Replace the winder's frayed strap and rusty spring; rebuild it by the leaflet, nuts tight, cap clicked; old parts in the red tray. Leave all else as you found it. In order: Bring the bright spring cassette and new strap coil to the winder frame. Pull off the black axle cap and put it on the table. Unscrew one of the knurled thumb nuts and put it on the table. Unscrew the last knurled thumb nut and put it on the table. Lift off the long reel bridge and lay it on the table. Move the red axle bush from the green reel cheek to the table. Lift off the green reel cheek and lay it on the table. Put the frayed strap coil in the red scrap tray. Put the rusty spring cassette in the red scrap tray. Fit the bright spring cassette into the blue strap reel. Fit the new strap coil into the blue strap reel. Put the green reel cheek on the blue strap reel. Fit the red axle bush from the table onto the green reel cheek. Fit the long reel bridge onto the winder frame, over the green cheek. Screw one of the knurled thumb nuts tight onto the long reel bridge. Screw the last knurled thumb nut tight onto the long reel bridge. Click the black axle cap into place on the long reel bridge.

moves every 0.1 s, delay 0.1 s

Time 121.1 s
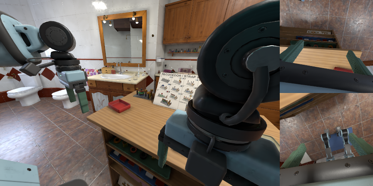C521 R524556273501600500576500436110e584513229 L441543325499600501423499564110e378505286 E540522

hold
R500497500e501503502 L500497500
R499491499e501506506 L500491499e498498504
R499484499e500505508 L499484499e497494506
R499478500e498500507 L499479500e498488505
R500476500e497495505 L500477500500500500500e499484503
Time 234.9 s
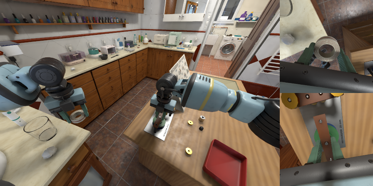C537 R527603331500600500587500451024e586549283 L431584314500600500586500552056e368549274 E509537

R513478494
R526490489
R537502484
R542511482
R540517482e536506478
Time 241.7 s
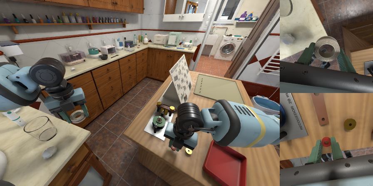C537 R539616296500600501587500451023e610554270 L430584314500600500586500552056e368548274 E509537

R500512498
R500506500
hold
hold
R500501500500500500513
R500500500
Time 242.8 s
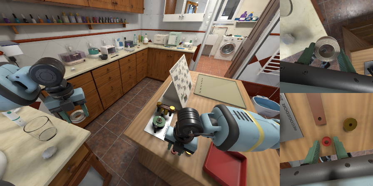C537 R539618296500600500587500451036e610556269 L431584314500600500586500552056e368549274 E509537

R490462528
R486465537
R484471543
R483481547
R483491548
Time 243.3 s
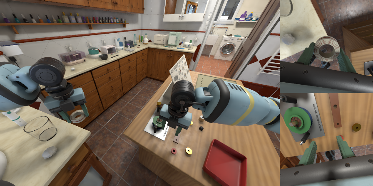C537 R534600312500600500587500451052e601547276 L431584314500600500586500552056e368549274 E509537

R486496540
R490498529
R495499516
hold
hold
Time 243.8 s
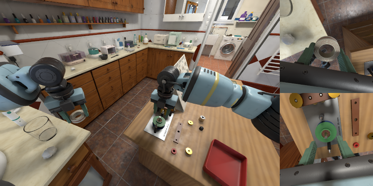C537 R527597330501600500587499451052e586546283 L431584314500600500586500552056e368548274 E509537

hold
R500508500e500500500
R500517500
R501524500
R501528500
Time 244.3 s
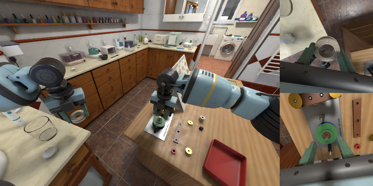C537 R527602331501600500587500451052e587548283 L431584314500600500586500552056e368549274 E509537

R500523500
R499515500
R500507500
hold
hold
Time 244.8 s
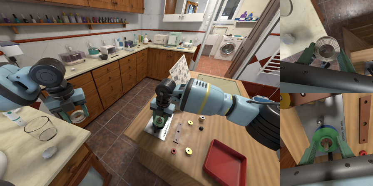C537 R527611331501600500587500451052e586552283 L431584314500600500586500552056e368549274 E509537

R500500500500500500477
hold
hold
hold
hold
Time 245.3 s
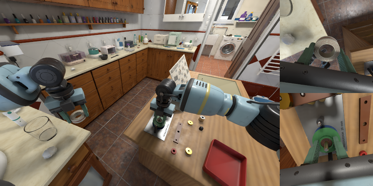C537 R527611331501600500587500451035e586552283 L431584314500600500586500552056e368549274 E509537

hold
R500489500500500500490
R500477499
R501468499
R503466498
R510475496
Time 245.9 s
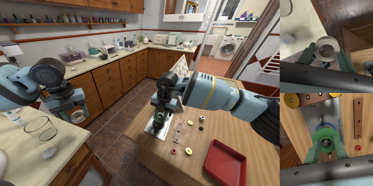C537 R528600330501600500587500451036e587548283 L431584314500600500586500552056e368549274 E509537

R519490491
R530504486
R538513483
R541519481
R540521480
